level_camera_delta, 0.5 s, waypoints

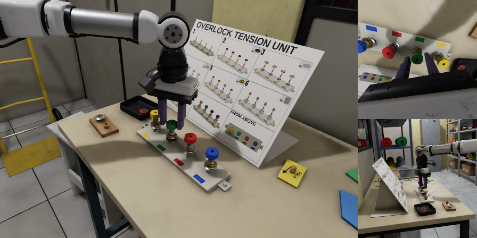R -8 338 519, 0 100 -1, -92 0 40, 37. Camera 417, 1 54 84, 100 -3 0

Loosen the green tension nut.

R500500500500636499500
